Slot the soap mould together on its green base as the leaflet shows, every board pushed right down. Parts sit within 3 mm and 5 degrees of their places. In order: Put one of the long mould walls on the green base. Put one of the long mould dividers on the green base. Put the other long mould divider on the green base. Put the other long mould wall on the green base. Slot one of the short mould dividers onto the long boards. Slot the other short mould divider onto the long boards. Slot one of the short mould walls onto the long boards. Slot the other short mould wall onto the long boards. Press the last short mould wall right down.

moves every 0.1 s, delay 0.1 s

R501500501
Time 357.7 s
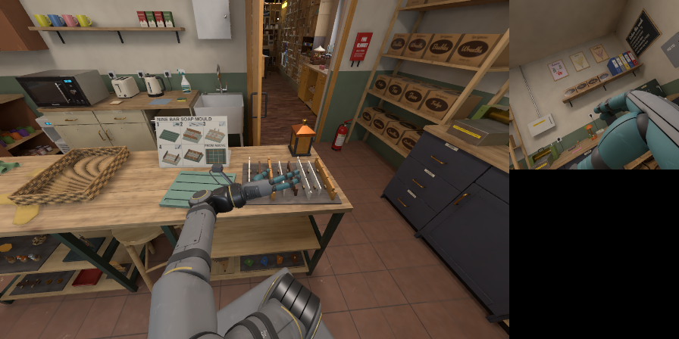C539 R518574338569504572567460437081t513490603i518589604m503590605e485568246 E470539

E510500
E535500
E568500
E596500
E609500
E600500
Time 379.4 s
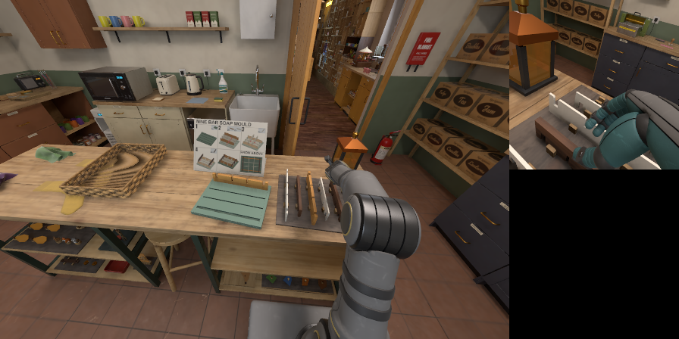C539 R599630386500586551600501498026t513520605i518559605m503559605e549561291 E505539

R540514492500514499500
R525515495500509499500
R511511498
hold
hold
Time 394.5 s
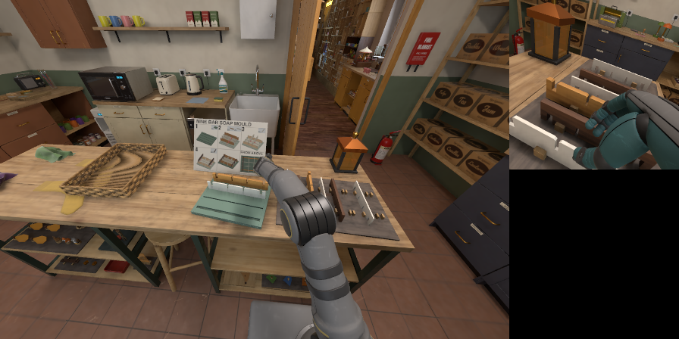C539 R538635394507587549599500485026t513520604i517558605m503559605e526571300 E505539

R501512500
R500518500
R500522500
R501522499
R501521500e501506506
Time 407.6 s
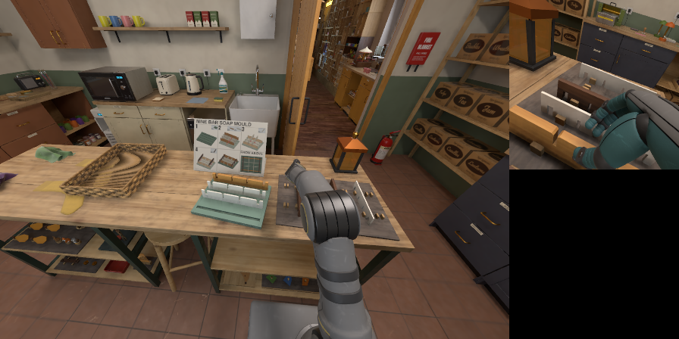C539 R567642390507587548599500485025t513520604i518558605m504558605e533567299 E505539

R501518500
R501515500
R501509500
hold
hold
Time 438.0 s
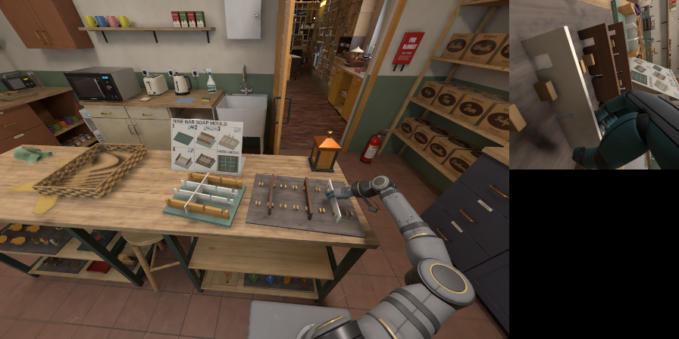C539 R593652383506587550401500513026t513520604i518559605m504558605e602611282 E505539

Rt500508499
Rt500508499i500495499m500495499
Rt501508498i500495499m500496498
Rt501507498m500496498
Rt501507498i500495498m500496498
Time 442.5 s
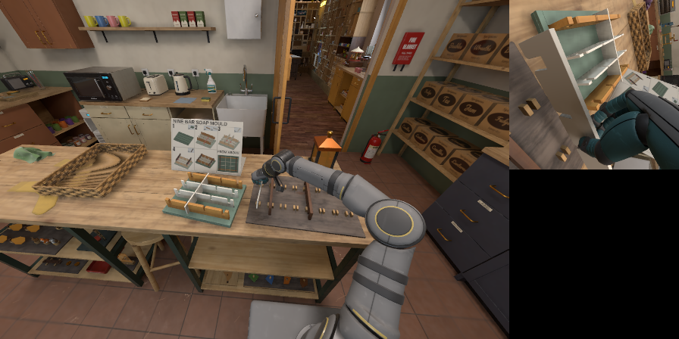C539 R502629385524587543404515523001t514533603i518547602m503546600e564577301 E505539

R437498501500502498500
R437499501500502498500
R441499501499502498500
R446500501499501498500
R458499501500501498500
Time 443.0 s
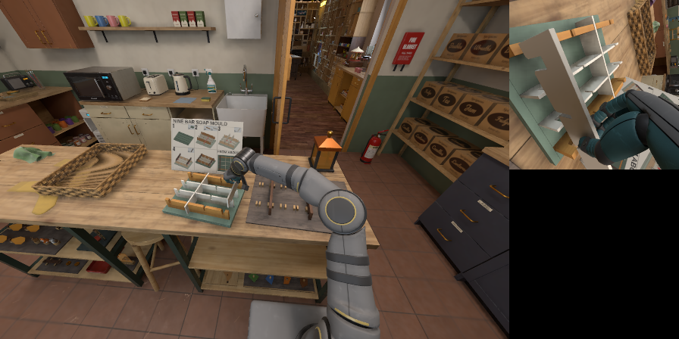C539 R475629385529587541405519526001t514533603i518547602m503546600e542580308 E505539

R470499501
R484499500
R494499500500500500500
hold
hold
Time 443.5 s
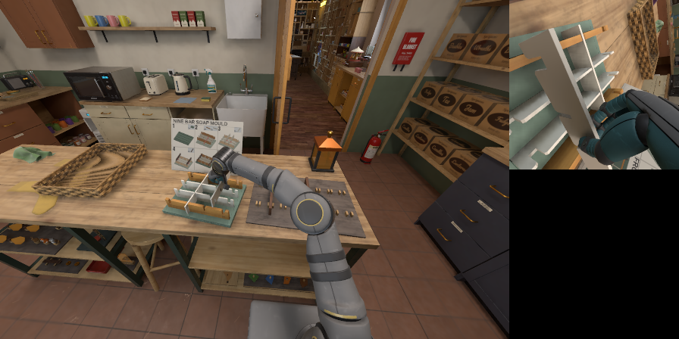C539 R466628385531586541406521527001t514533603i518547602m503546600e535582310 E505539

hold
hold
hold
R502499500
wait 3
B500501500
B500509500
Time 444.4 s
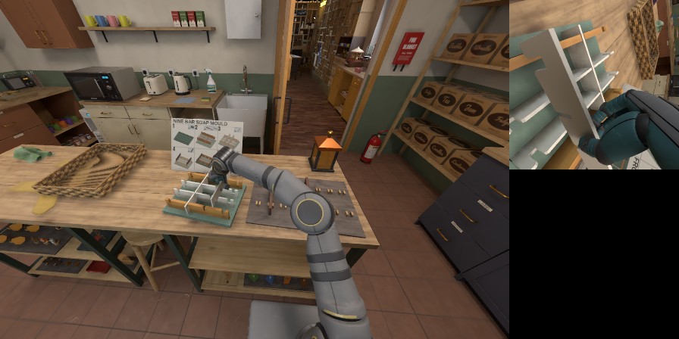C539 R466628386530586541406521527001t514533603i518547602m503546600e535582310 E505539

B501522501
B501531502
B501530502
B501517501
hold
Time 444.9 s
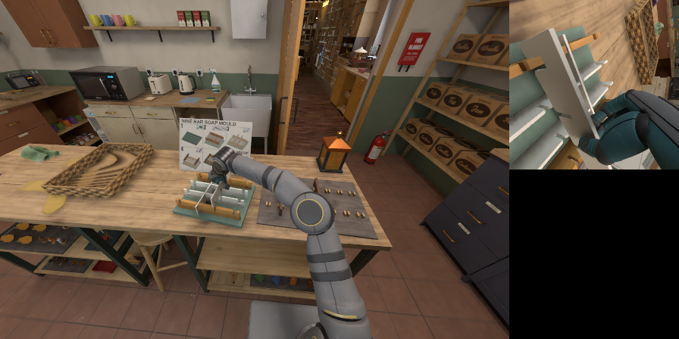C540 R461628388531586540406521528001t514533603i518547602m503546600e530581311 E505539

hold
hold
hold
hold
hold
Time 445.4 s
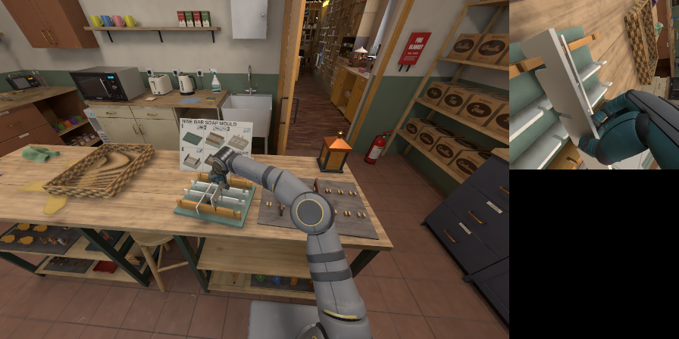C540 R462628388531586540406521528001t514533603i518547602m503546600e530582311 E505539

R501504500500500499500
R501508500
R500508500499501499500
R501504500
hold
hold
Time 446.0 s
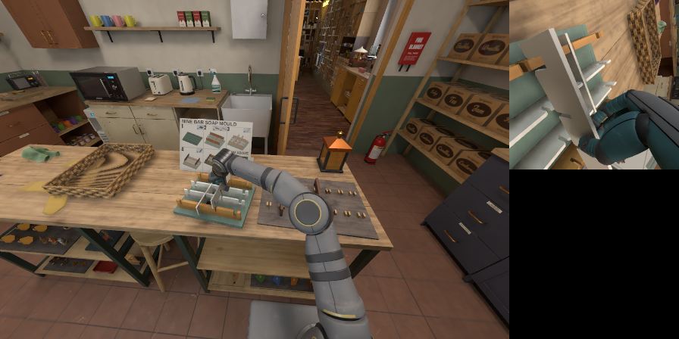C540 R462631388532586539407522529001t514533603i518547602m503546600e529582311 E505539

hold
R501505501
R501511501500499500500
R501514501
R502512501
R501510500
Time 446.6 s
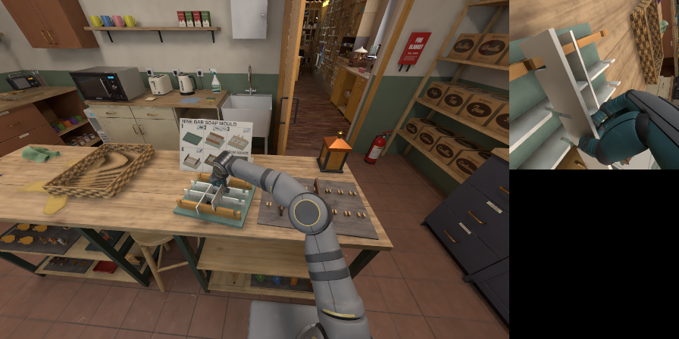C540 R462634388532586539407522528001t514533603i518547602m503546600e530583312 E505539

R501510500
R501510500
R501510500
R501510500
R501510499
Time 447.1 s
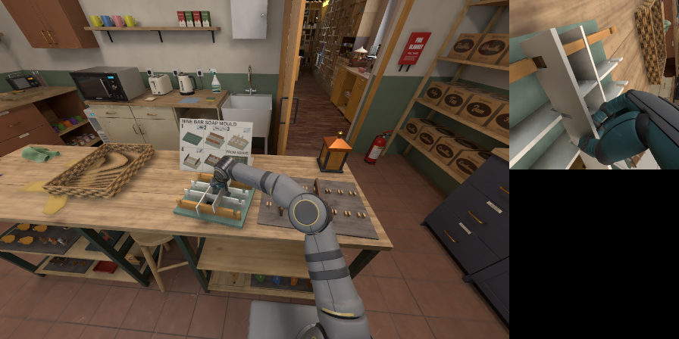C540 R462639389532586539407522528001t514533603i518547602m503546600e530585313 E505539

R501510499
R501510500
R501511500
R501512500
R501512500
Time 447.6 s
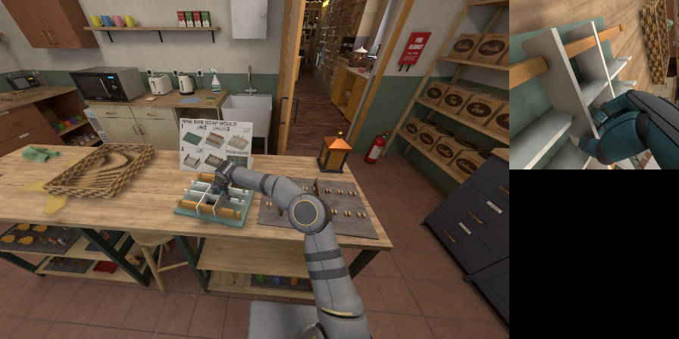C540 R462644388532586539407522528001t514533603i518547602m503546600e530586313 E505539

R501511500
R501508500
hold
hold
R501500500t500504499i500498499m500498499
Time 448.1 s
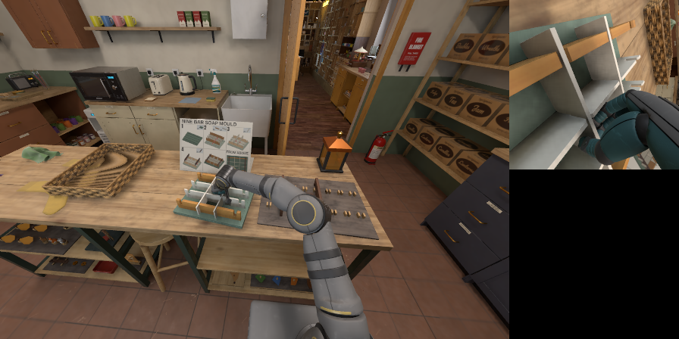C540 R462648388532586539407522528003t514531603i518548602m503547600e530587314 E505539

Rt500501500i500499500m500499500
R501499500t500499500i500501500m500501500
Rt500499500i500501500m500502500
R501498500t500498500i500502500m500502500
R501496500t500498499i500503500m500503500
R501489500t500496500i500504501m500503501
R502479500t500493501i500505502m500504502
R507464500t500492501i500505502m500506503
R516454500t499493501i499505502m500506504e514486493
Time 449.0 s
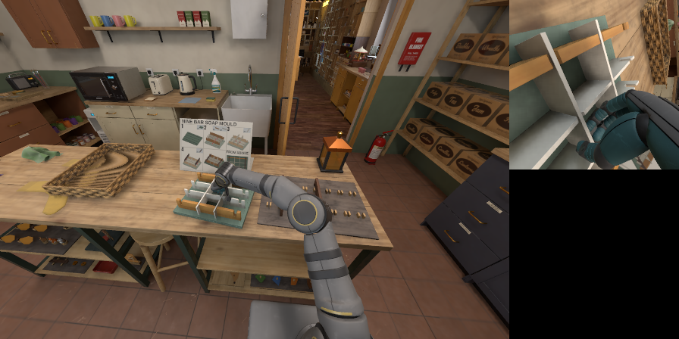C540 R463642388532586539407522528015t514525604i518554604m503552602e530584312 E505539

R534459499501499502500m500506503
R551472499501498503500i499503501
R564486499501498503500
R569494499501498503500t500499500
R570499499501498504500
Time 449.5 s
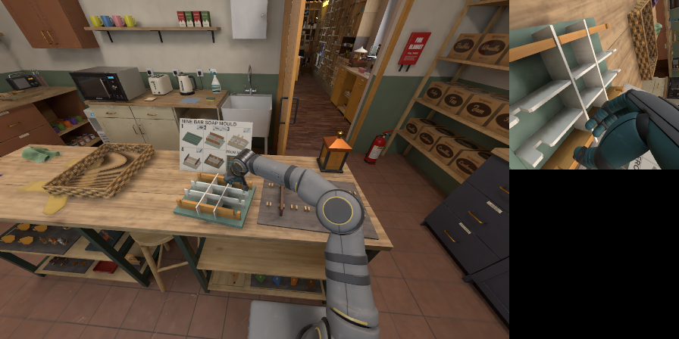C540 R483630388528586542405518526024t513521604i517558605m503558605e548576306 E505539

R570500499501498504500e555500481
R570500499500497504500m500501500e553506481
R571500499500497504500e550510480
R571500500500497504500e547513479
R570500500501498504500e544517479
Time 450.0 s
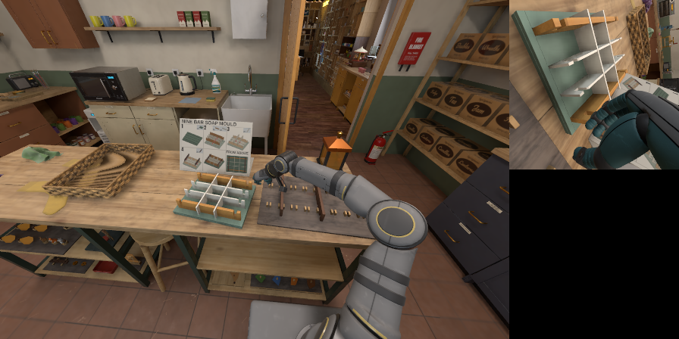C540 R514630387521587544403512523025t513521604i517558605m503559605e571578297 E505539

R569500500501498504500e541520479
R569500499501498503500e537523479
R569500499501498503500e532524481
R570501499501498503500
R570501500501498504500
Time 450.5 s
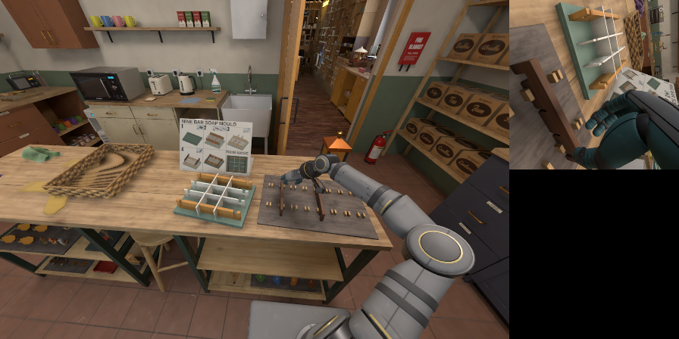C540 R544630387515587547402506520025t513521604i517558605m503559605e587588288 E505539

R569502500501498504500
R565505500501498504500
R559510499500498503500
R544515500500498502500
R527516500
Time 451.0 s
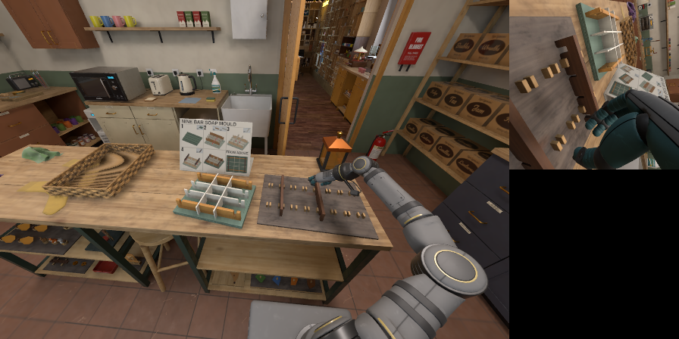C540 R571633386508587548401500516025t513521604i517558605m503559605e593597284 E505539

R512512500
hold
hold
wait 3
R499500500
R498500501
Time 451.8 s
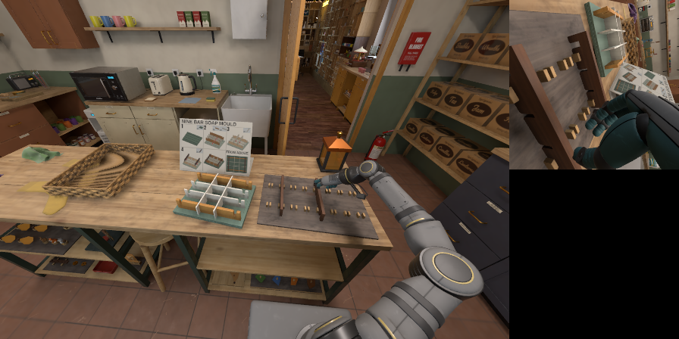C540 R574636386508587548401500516025t513521604i517558605m503559605e594599284 E505539

hold
hold
R500500500
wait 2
R500506500
R500513500
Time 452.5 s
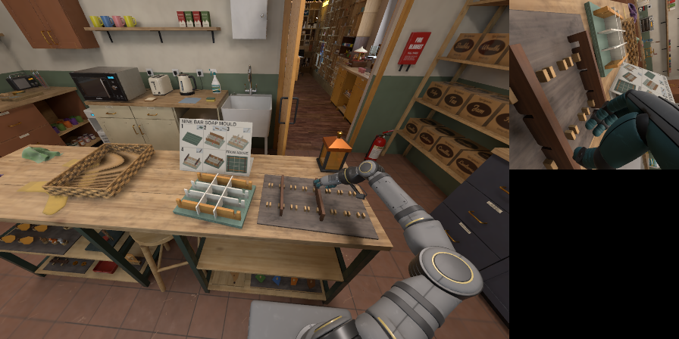C540 R574636386508587548401500516025t513521604i517558605m503559605e594599284 E505539

R500521500
R500526500
R500526500
R500523500e503513499
R500519500e503513498
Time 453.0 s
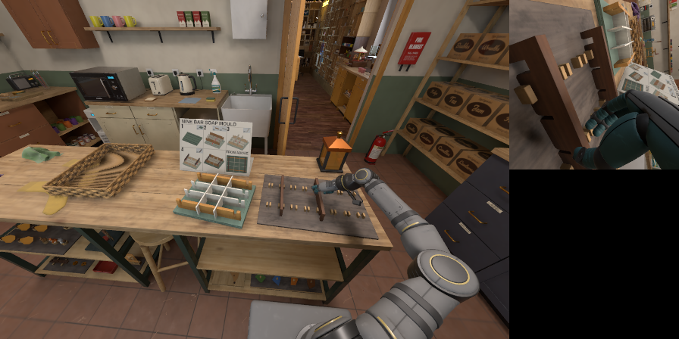C540 R574647386508587548401500516025t513521604i517558605m503559605e595604284 E505539

R500516500e502510499
R500510500
hold
hold
hold
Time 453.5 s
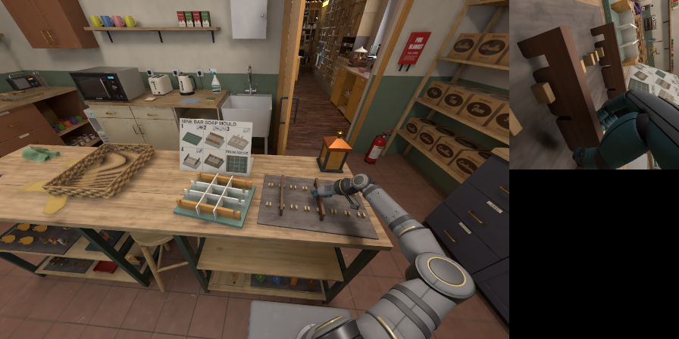C540 R574651386508587548401500516025t513521604i517558605m503559605e595606284 E505539

Rt500504500i501497500m500497500
Rt500505500i501494499m500494498
Rt501509499
Rt501509498i500494498m500494498
Rt501509498i500494498m500495498
Rt501508498i500494498m500495497
Rt501509498i500494498m501495498
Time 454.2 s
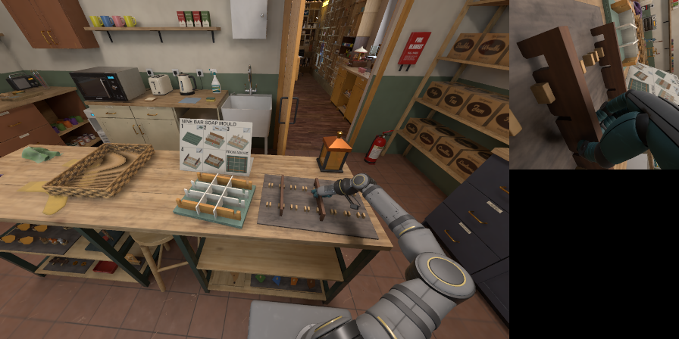C540 R574651386508587548401500516009t514529603i518551604m503551602e595606284 E505539

Rt500510497m501495497
Ri500494498m501495497
hold
Rm500495498
Rt500510496
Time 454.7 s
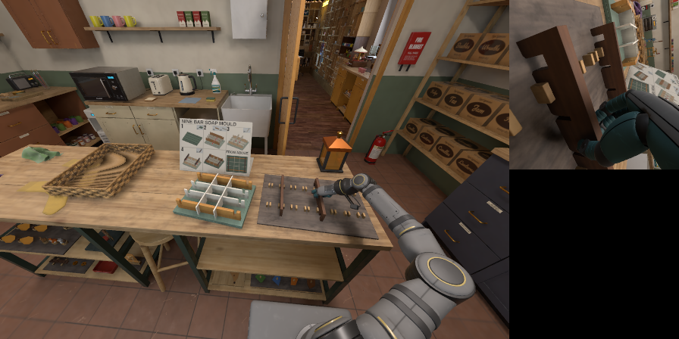C540 R574651386508587548401500516007t514530603i519550603m504550602e595606284 E505539

hold
R500499500
R500493500
R500485500
R500472500
R500462500
R500457500
R500457500
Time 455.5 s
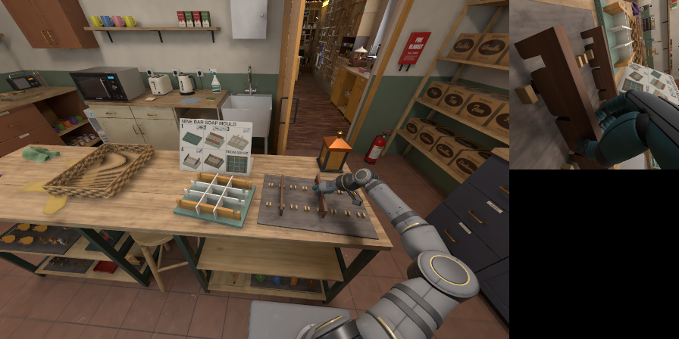C540 R574641386508587548401500516007t514530603i519550603m504550602e594601284 E505539

R499465500
R500474500
R499486500
R500494500
hold
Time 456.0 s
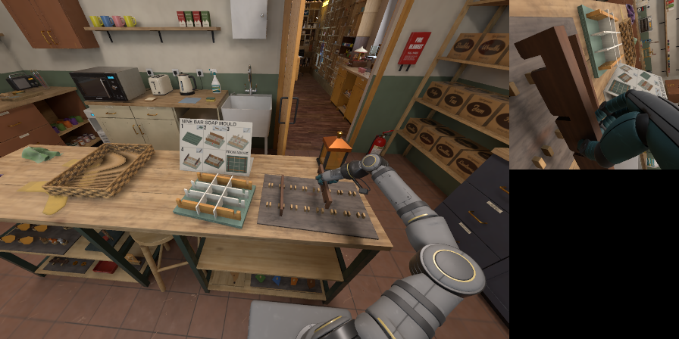C540 R574629386508587548401500516007t514530603i519550603m504550602e592596285 E505539

hold
R492500500
R483500500500501500500
R468499499e499495498
R456499498500502499500e498491498
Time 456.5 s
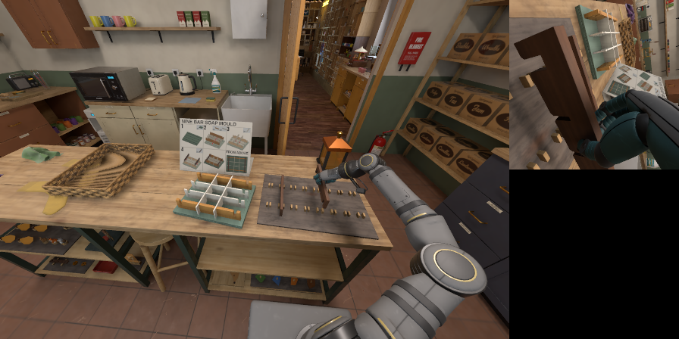C540 R569629386508587548401500517007t514530603i519550603m504550602e592595284 E505539

R446499497
R441499497500502499500
R438499496499502500500
R438499496499502500500
R438499497499502499500
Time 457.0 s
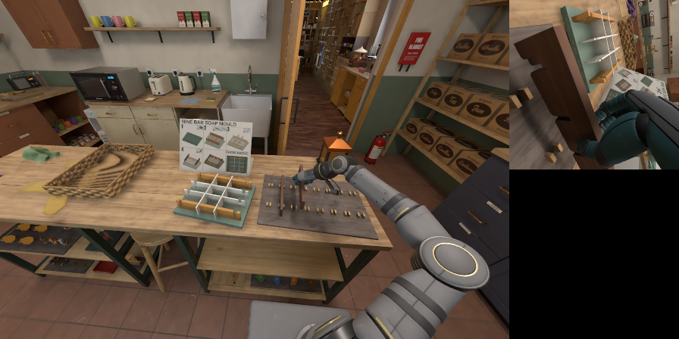C540 R543629385511588547402502520007t514530603i519550603m504550602e588588286 E505539

R438499497
R438499497500502499500
R438499497e471482515
R438498497500502499500e468483516
R438498497
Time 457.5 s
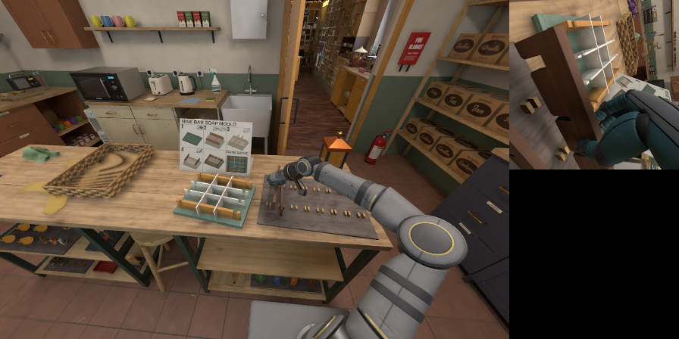C540 R516629384514588546403504522007t514530603i519550603m504550602e576578293 E505539

R438498497499502500500
R439499496499502500500
R442500497500502499500
R448502497500502499500
R461506498
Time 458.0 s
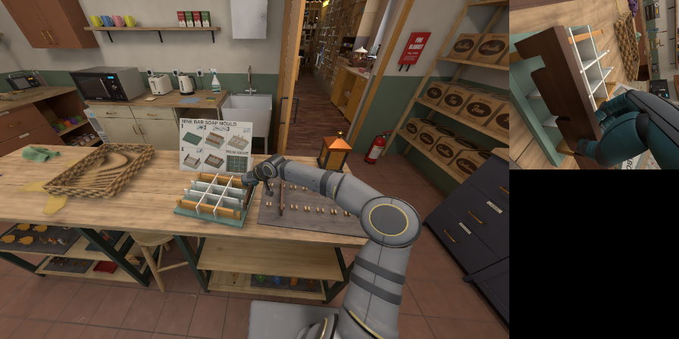C540 R490629383517588545403505525007t514530603i519550603m504550602e558572300 E505539

R474508498
R488506499
hold
hold
hold
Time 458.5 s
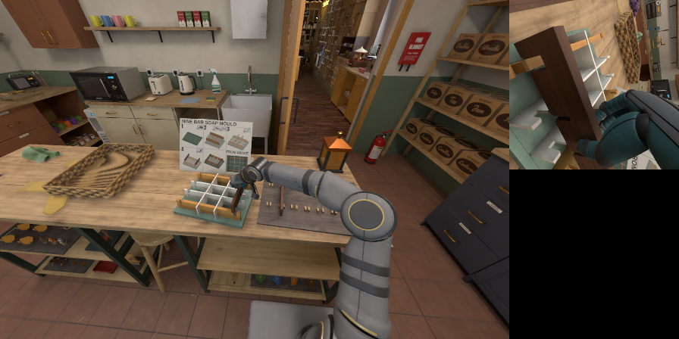C540 R483631383517588544404505526007t514530603i519550603m504550602e553572302 E505539

hold
hold
hold
R502499500
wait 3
R501505500
R501511500500500499500
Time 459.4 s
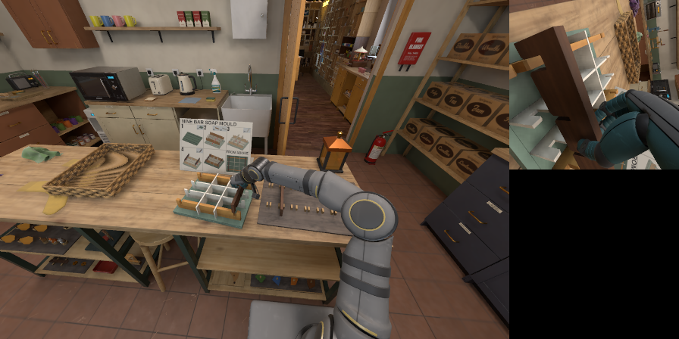C540 R483631383517588544404505526007t514530603i519550603m504550602e554572302 E505539

R501514500
R501512500
R501511500
R501510500
R500510500
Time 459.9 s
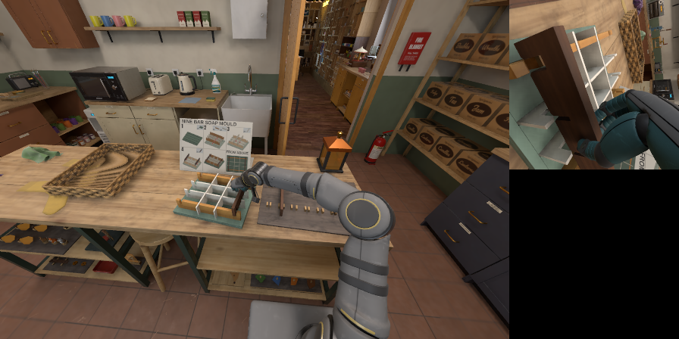C540 R483637383518588544404506526007t514530603i519550603m504550602e553573303 E505539

R500510500
R500510500
R501510500
R501510500
R501510500
